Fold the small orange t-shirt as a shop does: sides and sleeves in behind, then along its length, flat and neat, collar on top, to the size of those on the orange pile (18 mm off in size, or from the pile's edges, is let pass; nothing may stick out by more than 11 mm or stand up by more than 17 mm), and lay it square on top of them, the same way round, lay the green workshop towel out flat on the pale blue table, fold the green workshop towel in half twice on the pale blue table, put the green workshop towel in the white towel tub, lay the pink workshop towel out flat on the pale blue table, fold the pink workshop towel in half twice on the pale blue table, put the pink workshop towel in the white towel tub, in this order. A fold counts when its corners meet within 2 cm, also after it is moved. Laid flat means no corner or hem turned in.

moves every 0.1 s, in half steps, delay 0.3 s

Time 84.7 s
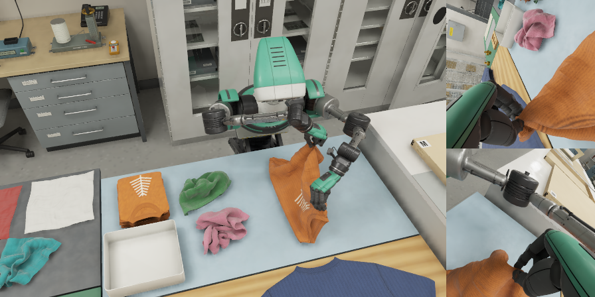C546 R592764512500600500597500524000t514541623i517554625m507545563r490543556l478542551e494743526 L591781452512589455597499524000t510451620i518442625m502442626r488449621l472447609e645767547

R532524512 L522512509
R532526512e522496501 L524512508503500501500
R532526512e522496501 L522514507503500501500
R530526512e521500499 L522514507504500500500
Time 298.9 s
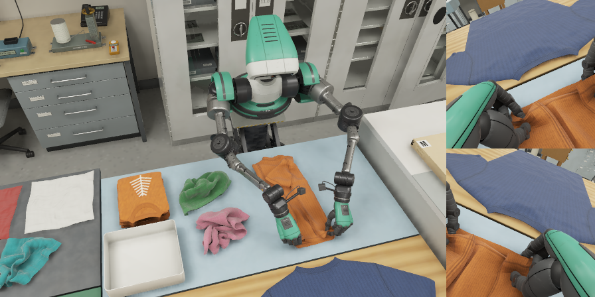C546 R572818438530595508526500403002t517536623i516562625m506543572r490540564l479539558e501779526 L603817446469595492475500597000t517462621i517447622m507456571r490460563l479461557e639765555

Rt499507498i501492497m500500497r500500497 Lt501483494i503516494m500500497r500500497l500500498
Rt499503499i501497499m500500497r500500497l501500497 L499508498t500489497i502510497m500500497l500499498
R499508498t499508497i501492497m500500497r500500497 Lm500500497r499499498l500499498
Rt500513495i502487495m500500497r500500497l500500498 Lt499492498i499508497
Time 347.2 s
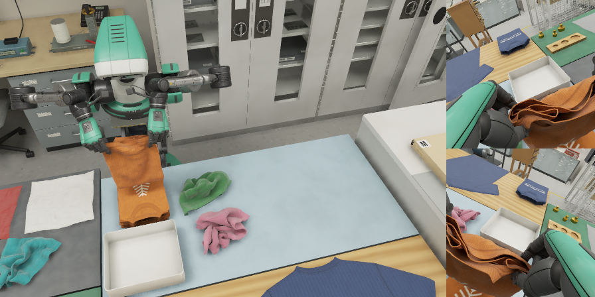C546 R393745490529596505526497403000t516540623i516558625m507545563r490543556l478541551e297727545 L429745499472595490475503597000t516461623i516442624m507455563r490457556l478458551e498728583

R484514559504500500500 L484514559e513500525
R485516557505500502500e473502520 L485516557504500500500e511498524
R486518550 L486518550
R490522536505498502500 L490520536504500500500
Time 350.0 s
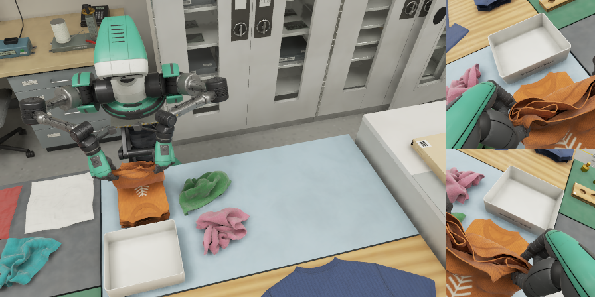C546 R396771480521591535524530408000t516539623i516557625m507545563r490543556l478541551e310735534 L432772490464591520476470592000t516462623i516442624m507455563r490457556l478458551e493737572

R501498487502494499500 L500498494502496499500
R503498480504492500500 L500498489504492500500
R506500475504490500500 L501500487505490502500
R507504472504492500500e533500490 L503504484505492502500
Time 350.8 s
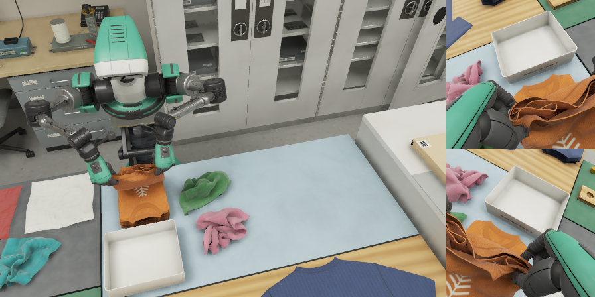C546 R397772474518590540530533411000t516539623i516557625m507545563r490543556l478541551e317736532 L433772486462590521470466589000t515462623i516442624m507455563r490457556l478458551e490737569

R508536480507500502500 L507536478508500504500e486508484
R506536483507500502500 L508536480506500504500e487510483
R506538483507500502500 L506538481507500502500e487520483
R506534483505500502500 L506536483505500502500e489520483
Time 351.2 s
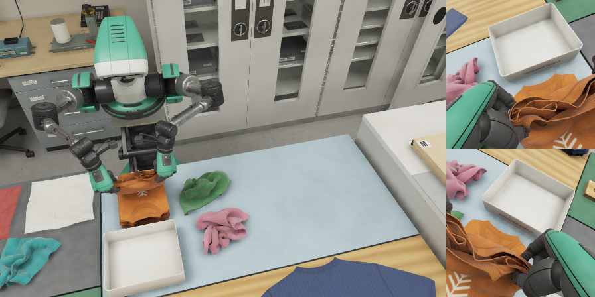C546 R398778469516588545530539413000t516539623i516557625m507545563r490543556l478541551e324739529 L434778482460588526471461587000t515462623i516443624m507455563r490457556l478458551e488739565

R505530483505500502500 L506530483504500500500
R503532486 L505532485503500501500
R506532487504502500500 L505530485503500501500
R506534487503502501500 L503534486503500501500
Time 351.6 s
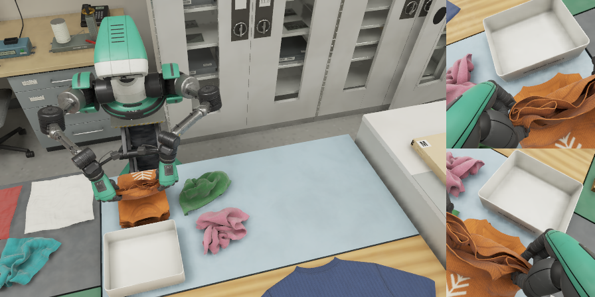C546 R399785466515586549529543415000t516539623i516557625m507545563r490543556l478541551e329743528 L435785478459586530471457585000t515462623i516443624m507455563r490457556l478458551e485743562

R506534487503500501500 L505532485504500500500
R502530489503500501500 L504532488504500500500
R503526490504502500500 L503526490
R502522495503502501500 L502522495503500501500
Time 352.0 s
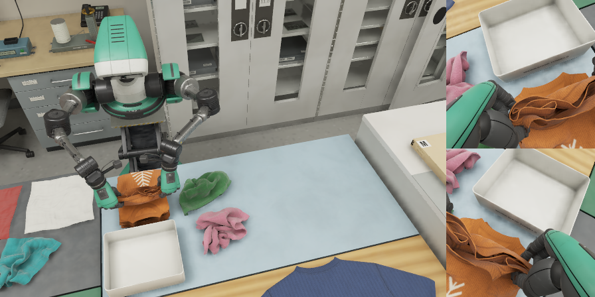C546 R401792463515585551528545416000t516539623i516557625m507545563r490543556l478541551e334747527 L436792475458585532472454584000t515462623i516443624m507455563r490457556l478458551e483746559

R503516497 L502514495
L501508497
R499502498
hold
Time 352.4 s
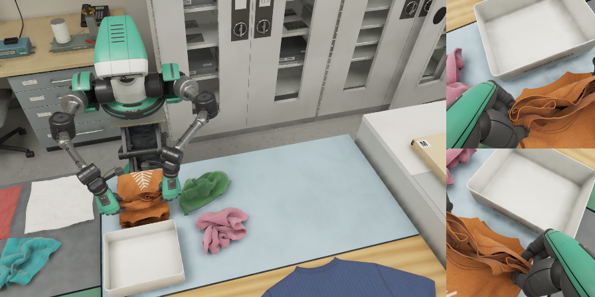C546 R401797462514584552528547416000t516539623i516557625m507545563r490543556l478541551e337750526 L437797473458584534472452583000t515462623i516443624m507455563r490457556l478458551e482749558

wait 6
R501498502502500499500
hold
hold
hold
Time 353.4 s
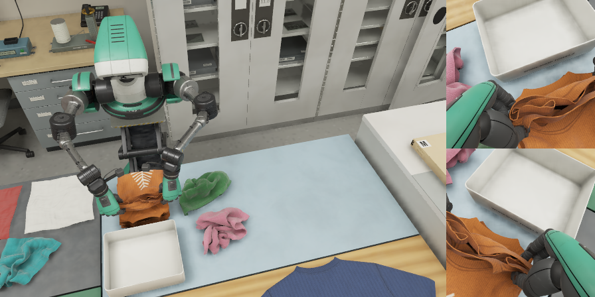C546 R401797462514584552527547416000t516539623i516557625m507545563r490543556l478541551e338750526 L437797473458584534472452583000t515462623i516443624m507455563r490457556l478458551e481749558

hold
R498490505498500501500 L498490505
R497480510496500500500 L497480510497500499500
R493466515493500498500 L495466517493502498500
R493458522492498496500 L494460524490502497500e523474521
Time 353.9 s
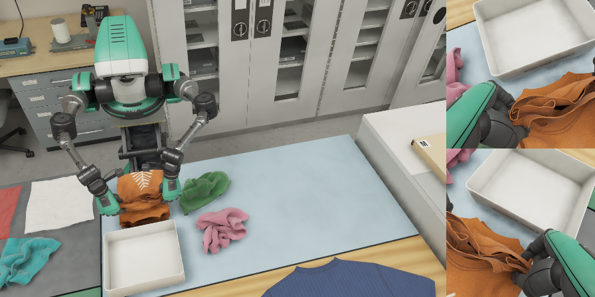C546 R401797462514584553527548416000t516539623i516557625m507545563r490543556l478541551e337750526 L436797473458584534472452583000t515462623i516443624m507455563r490457556l478458551e482749558

R491450527490498497500e450464510 L491452529490500497500
R490448531490500497500e449464512 L490450531490500497500
R489446534490500497500 L490446531490500497500
R489450534490500495500 L489450534488500496500
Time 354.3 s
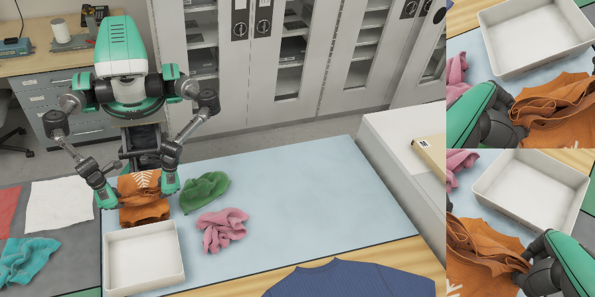C546 R400790466515586548529542414000t516539623i516557625m507545563r490543556l478541551e329745527 L435790477459587529472458586000t515462623i516443624m507455563r490457556l478458551e486744562

R487452535490500495500 L490452536488500496500
R488454536489500498500 L489454538490500497500
R489456538489498498500 L489456538490500497500
R487458541490498497500 L487458539488500496500
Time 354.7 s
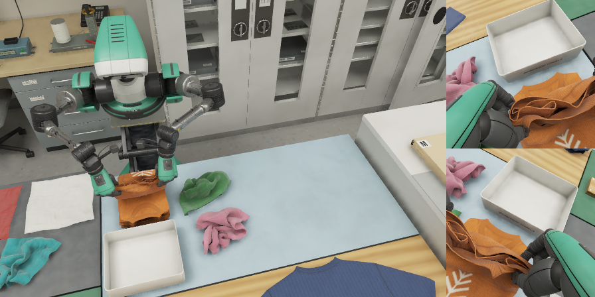C546 R398780472518589541529535411000t516539623i516557625m507545563r490543556l478541551e318739530 L433780484462590522471466589000t515462623i516443624m507455563r490457556l478458551e491740568

R485458542490500495500e456476525 L485458542488500496500
R486460543488500496500 L484460544488502496500
R486462548488500496500 L486460548488502496500
R486462550488500496500 L486464550490500495500e516482532
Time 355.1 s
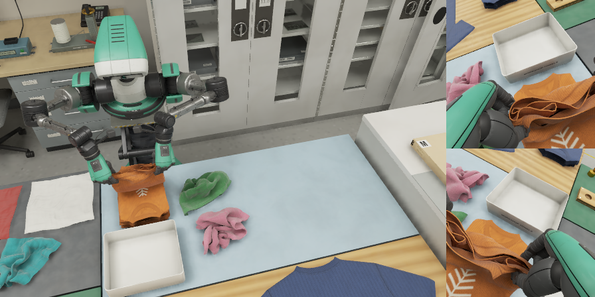C546 R395771479520592534531527409000t516539623i516557625m507545563r490543556l478541551e309735534 L431772491464592515470474592000t515462623i516443624m507455563r490457556l478458551e494736573

R485464550488500496500 L485464550490500497500e514480533
R483466551488498496500 L485466550490500495500
R483470551490498497500 L483468551488500496500
R483472551490500497500t501518493 L483472551488500496500
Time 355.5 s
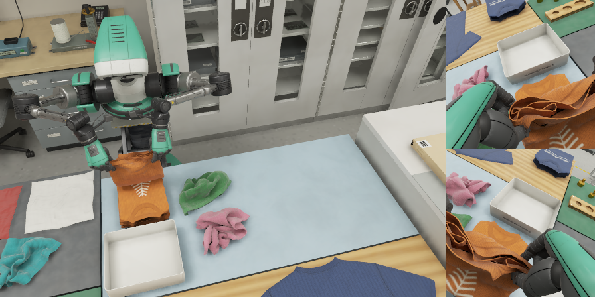C546 R393764489523594525531518407000t516540623i516557625m507545563r490543556l478541551e300733540 L428764500467594507469482593000t515462623i516442624m507455563r490457556l478458551e498733579

R481474552490500497500 L481476552490500497500
R481478552490500497500e460498532 L481478552490500497500
R480480550492500496500e466498530 L480480550492502496500i503517493
R482484545495500498500i503480492e471500526 L482482545495502498500
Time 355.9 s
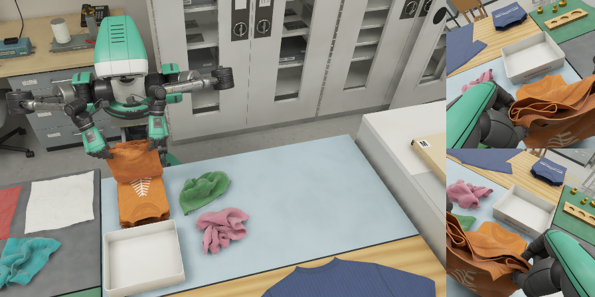C546 R389759498525595518531510406000t516540623i516558625m507545563r490543556l478541551e293732545 L425759510469595499469491595000t515462623i516442624m507455563r490457556l478458551e500731585

R485488535496500500500e479502518 L485488535497500499500
R490494525e486500514 L488494526497500499500
R494496513 L494496513
R498500505500498500500 L498498505
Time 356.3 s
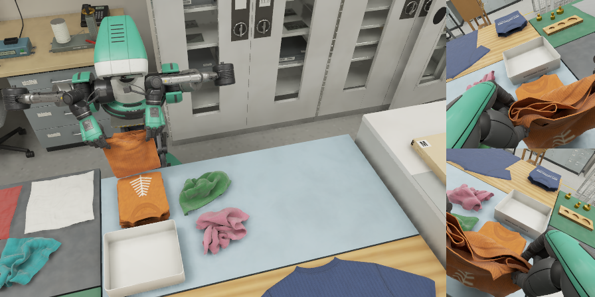C546 R386755507527595513531504405000t516540623i516558625m507545563r490543556l478541551e287732551 L422756519471595495469496595000t515461623i516442624m507455563r490457556l478458551e501729588

hold
hold
R500498500
hold
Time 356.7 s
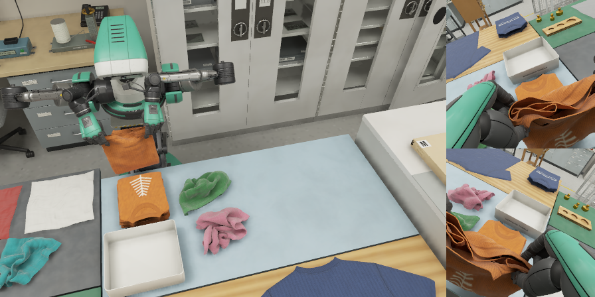C546 R385755509527596513532504405000t516540623i516558625m507545563r490543556l478541551e285732552 L421755521471596494469497595000t515461623i516442624m507455563r490457556l478458551e501728588

hold
R500498500
R500496500
hold
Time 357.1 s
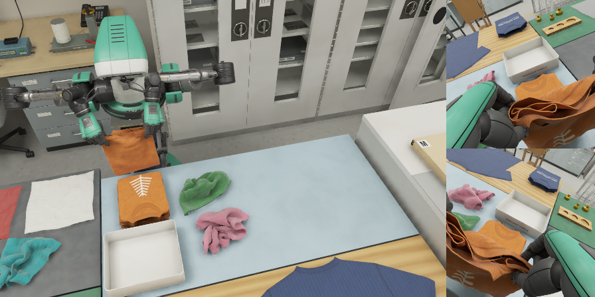C546 R385755509527595513532504405000t516540623i516558625m507545563r490543556l478541551e286732552 L421755521471596494469497595000t515461623i516442624m507455563r490457556l478458551e501728588

hold
hold
hold
R501506497 L501504497
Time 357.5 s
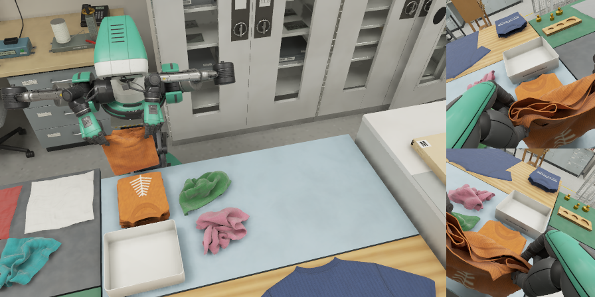C546 R385755509527595513532504405000t516540623i516558625m507545563r490543556l478541551e286732552 L421755521471596494469497595000t515461623i516442624m507455563r490457556l478458551e501728588

R504514492502502499500 L503510490501500502500
R505522485504502500500 L505518483503498503500
R507524478505502502500 L504522477505498502500
R509524471505500502500 L508522469507500502500
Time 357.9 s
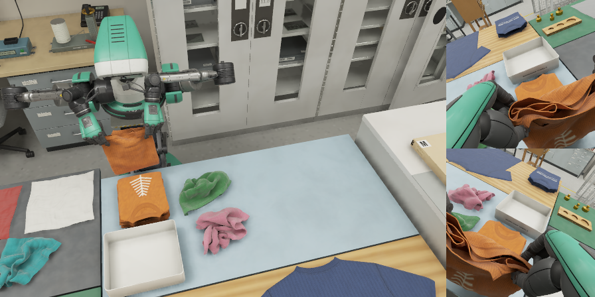C546 R385756508527595513532504405000t516540623i516558625m507545563r490543556l478541551e286732551 L421756520471595494469496595000t515461623i516442624m507455563r490457556l478458551e501729588

R511520466507500502500 L510520464507500502500
R513518461507500502500 L513518461508500504500e493504486
R514514457508500504500 L515516458508500504500
R513514455510500503500 L516514456508500504500
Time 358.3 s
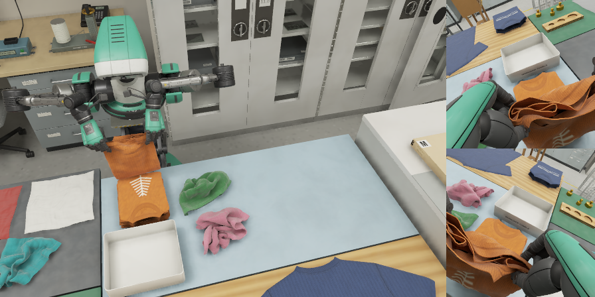C546 R387761503526595517531509405000t516540623i516558625m507545563r490543556l478541551e289733548 L422760514469595499469491595000t515461623i516442624m507455563r490457556l478458551e500731585

R514514457510500503500e534496477 L514514457508500504500
R515518458509500501500e531496480 L515518458510500503500
R513520459507500502500 L513520461510500503500
R513522459508502504500 L513522461510498503500
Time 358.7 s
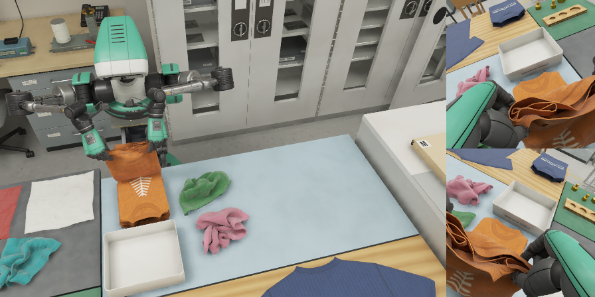C546 R390764494523594524531516406000t516540623i516558625m507545563r490543556l478541551e295733543 L425764506467594504469485594000t515462623i516442624m507455563r490457556l478458551e499732582

R513524461510502503500 L513524461508498504500
R514524463510500503500t502519492 L513526461508500504500
R512526464510500503500 L514528463510500503500
R512528464508500504500 L512526464510500503500
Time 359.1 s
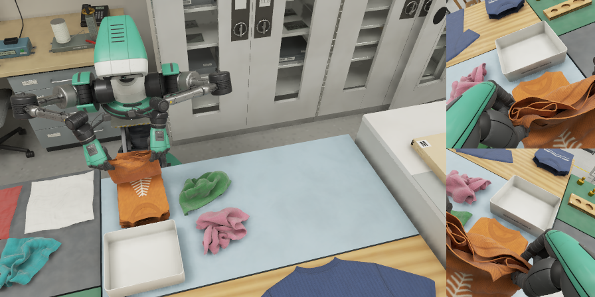C546 R392768486522593529530522407000t516540623i516557625m507545563r490543556l478541551e302734539 L428768498465593511469478593000t515462623i516442624m507455563r490457556l478458551e496734577

R510528464510500503500 L513526465510500503500
R511530466510500503500 L511530466510500503500
R511530466510500503500 L511532466510500503500
R514532467510500503500 L512534468510500503500e484512480
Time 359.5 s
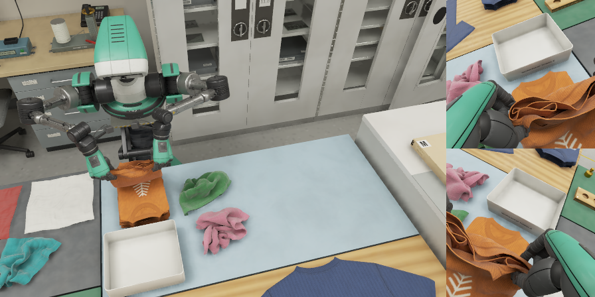C546 R395774479519591536530529409000t516539623i516557625m507545563r490543556l478541551e309736534 L430774491463591517470471591000t515462623i516442624m507455563r490457556l478458551e494737572

R512534468510500503500 L512532470510500505500e482508479
R510536471510500505500 L510534471510500505500e481514477
R509536473510500505500 L509536473510500503500
R510538475510500503500 L510538475508500504500
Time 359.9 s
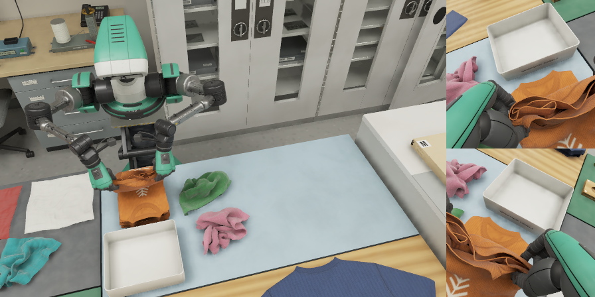C546 R397780473518589542529536412000t516539624i516557625m507545563r490543556l478541551e317740530 L432780485461589524471463588000t515462623i516443624m507455563r490457556l478458551e490739567

R509538478509502501500 L509538478508500504500
R508540480507502502500 L509540479507500502500
R506540481507500502500e538516492 L506540481507500502500
R506540483506500504500 L506538483507498502500
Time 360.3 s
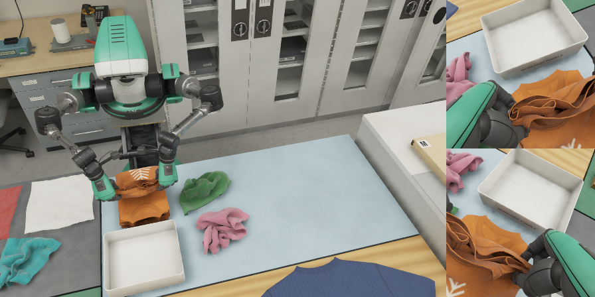C546 R399788468516586549528543414000t516539624i516557625m507545563r490543556l478541551e326744528 L434788479458586530472457586000t515462623i516443624m507455563r490457556l478458551e487744563

R505536485505500502500 L505536485505500502500
R505528492505500502500 L505528490504500500500
R502520495 L502520495503500501500
R502510499 L499510498
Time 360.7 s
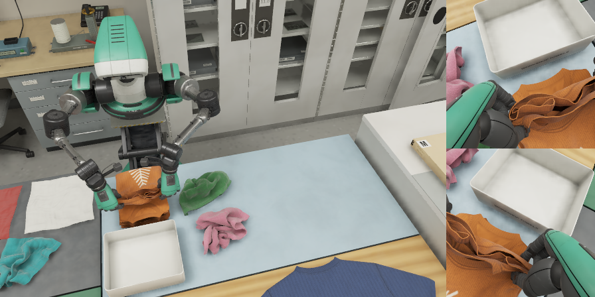C546 R400796464514584553527548417000t516539624i516557625m507545563r490543556l478541551e333748526 L435796476457584534473452583000t515462623i516443624m507455563r490457556l478458551e483748559

hold
hold
hold
hold
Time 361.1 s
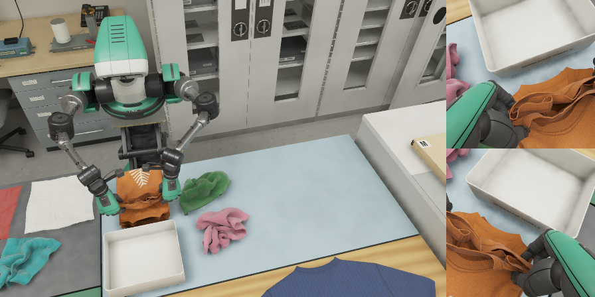C546 R400799464514583554527549417000t516539624i516557625m507545563r490543556l478541551e336750526 L436799475457583535473451583000t515462623i516443624m507455563r490457556l478458551e483750558

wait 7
R499500498 L500500500
R499500498500502500500 L501500497502502499500
R501502497 L502502493502504499500
R501502497502504499500 L501502491500504500500
R500504496503504501500 L501502491500504500500
R500502496501504502500 L504502492500504500500
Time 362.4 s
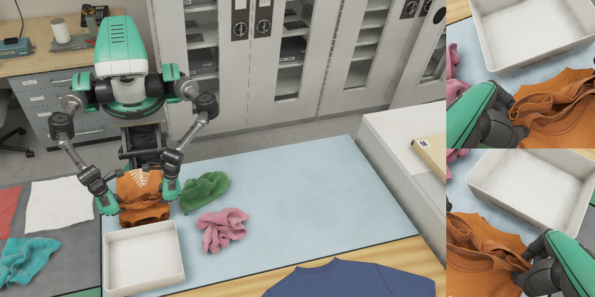C546 R400799463514583554526549417000t516539624i516557625m507545563r490543556l478541551e336750526 L436799475457583536474450583000t515462623i516443624m507455563r490457556l478458551e482750558

R500504496500504500500 L504502492500504500500
R500502496500504500500 L504504492500504500500
R499502498 L500502494
R499502498500502500500 L500502496
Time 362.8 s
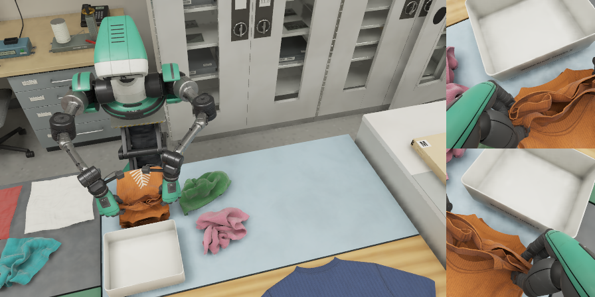C546 R400799462515583554524550417000t516539624i516557625m507545563r490543556l478541551e337750526 L436799473458583537476450583000t515462623i516443624m507455563r490457556l478458551e480751556

L501500497
R500500500
hold
hold
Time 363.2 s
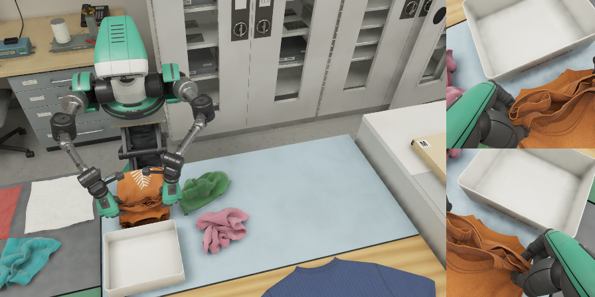C546 R400800462516583554522550416000t516539624i516557625m507545563r490543556l478541551e338751526 L437800472459583538477450584000t515462623i516443624m507455563r490457556l478458551e478751555

hold
R500498500500498500500
R499500498 L497500499
R499500496498498501500 L497500499499498498500
R499500496498498501500 L497500499
R499498496498496501500 L498498501497498499500
R501500497 L498500501
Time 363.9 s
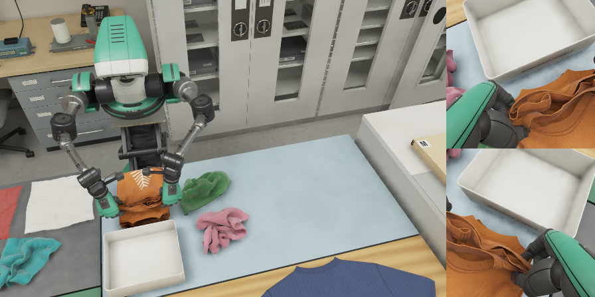C546 R400800461516583554523550416000t516539624i516557625m507545563r490543556l478541551e338751526 L436800472459583538477450584000t515462623i516443624m507455563r490457556l478458551e478751555

L500500500500498500500
hold
hold
hold
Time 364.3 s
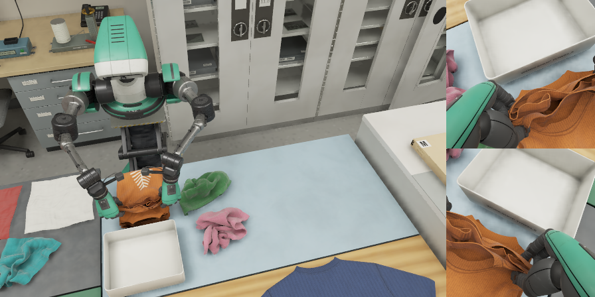C546 R400800461515583553524549416000t516539624i516557625m507545563r490543556l478541551e340751526 L436800471459584537476451584000t515462623i516443624m507455563r490457556l478458551e478751555

hold
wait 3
R498498501499498498500 L498498501
Rt501514495i503485494m500500502r500499502l500499501 L498498501498500501500
Rt500502499i501495498m499500504r500498506l501499503
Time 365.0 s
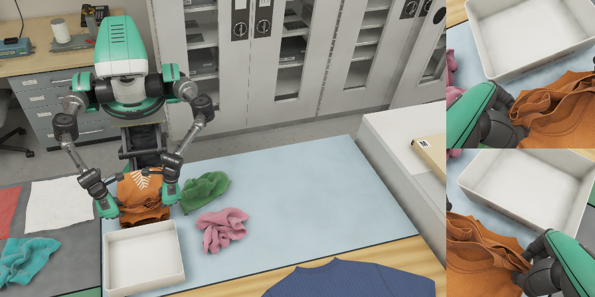C546 R400800461515583553524549416000t516539624i516557625m507545563r490543556l478541551e340751526 L436800471459583537475451583000t515462623i516443624m507455563r490457556l478458551e478751555

R500498500t499493500i499504500m499499509r500497507l501498507 L500498500t501489496i502512496m500500502r500500502l500501501
R500496500t499494500r500499507l500499505 Lt500499500i500502500m499501507r500501504l501502505
R500496500497500499500t499490501i498508501 L500496500t500509501i499493501r500502508
R500496500t499495501i499504501m500500502r500500502l500500502 L500496500497498499500t500507501i499495501m500500508l500501506e500488500
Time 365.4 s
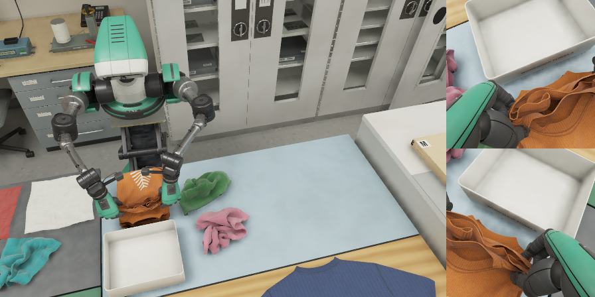C546 R400800461515583553526549416000t516537624i516558625m506544568r490540561l479540554e339751526 L436800471459583536475451584000t515462623i516442624m507455563r490458557l478459551e479751556

Rt500495500i500504500m500500502r500500502 Lt500510501i499492500r500501505e503492503
R500498500t500498500 L500498500498500501500t500506500i500495500m500501503l500500502
Rl500500501 Lt500503500i500498500m500500502l501500501
hold
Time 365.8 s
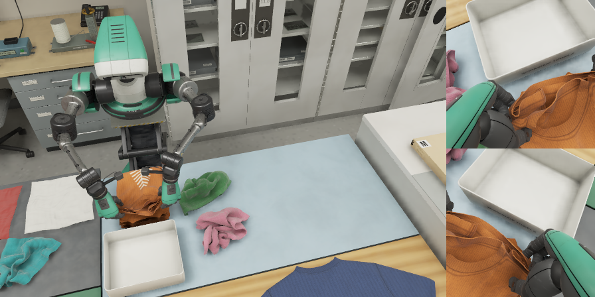C546 R400799460515584552526548416011t515529624i515565626m506544573r490540565l478539558e338751526 L436799471459584535474452584009t515470624i515436625m507456572r490460565l478461558e479750556

hold
hold
hold
hold
hold
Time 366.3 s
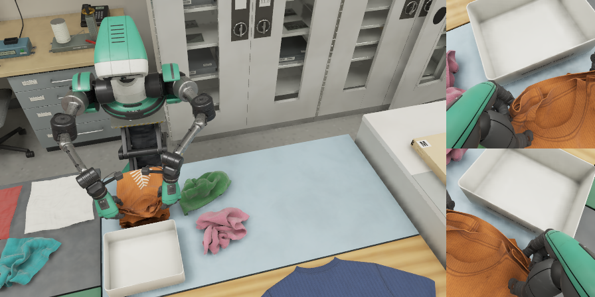C546 R400799460515584552526548416013t515527624i516566625m506544574r490540566l478539559e338751526 L436799471458584535475452584014t515474624i515433625m507456574r490460566l479461559e479750556

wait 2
R495500498t500499500i499501500 L504498500
R490500495497502497500t500498500i499502500 L513498500496500500500t500501500i500498500
R483498489494502496500 L521498499494500500500
R480496486492504495500t500498500i500502500 L525496497491500499500t500503500i500498500
R477494483492504495500t500498500i500502500 L529494498489500500500
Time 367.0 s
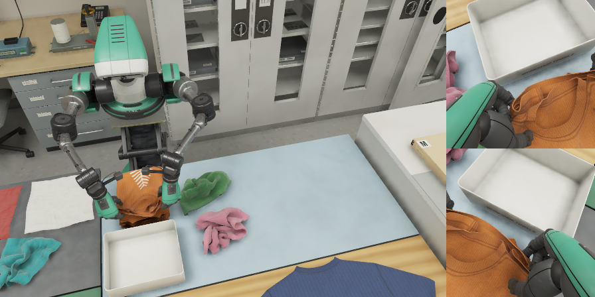C546 R399800460516584552526547416014t515526624i515567625m506544574r490540566l478539559e337751526 L437799471458584534475453585014t515474624i515433625m507456574r490460566l479461559e480750556

R474494482492504495500i500502500 L533492496489500500500i500498500
R472492481490502495500t500498500i500502500 L537490497489500500500t500501500
R474488482488502496500i500502500 L537488497489500498500t500502500i500498500
R475482484489502498500i500502500 L533484498488500496500
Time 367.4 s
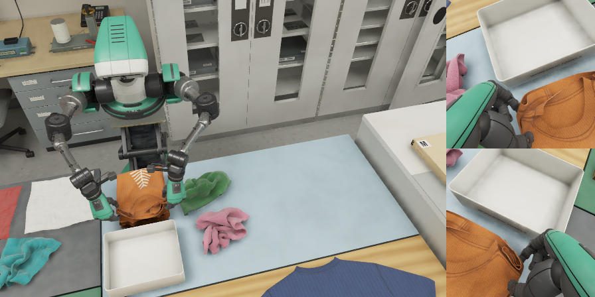C546 R395799456520586546525541412017t515524624i515569625m506544574r490540566l478539559e331751526 L443799470459586529475459588018t515476624i515431625m507456574r490460566l479461559e484750559

R479478489489502498500t501498500i500502500e472484506 L525478499488500496500t500502500i500498500e519486516
R483476495489500498500 L518476502488502496500
R487476499489500498500t500498500i499502500 L513476506488502496500t500502500i500498500
R492474503489500498500i500501500 L507474508490500495500
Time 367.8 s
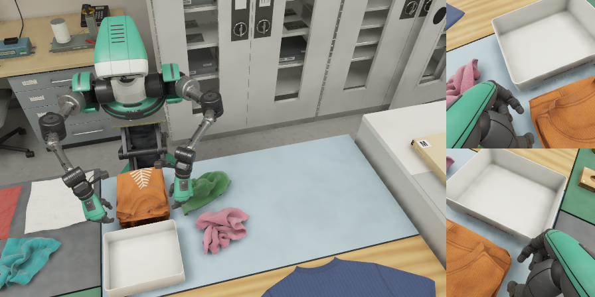C546 R390796453522589539525534409020t515523624i515571625m506544574r490540566l478539559e326750526 L449796469460589522474467591020t515478624i515428626m507456574r490460566l479461559e489749563

R493470505487500499500t500498500i500501500 L507472508490500495500
R495468508486500497500i500501500 L505468509488500496500
R493466509486500497500i500502500 L504466511487500494500t500502500i499499500
R493462511489500498500t500499500 L503464514489500493500
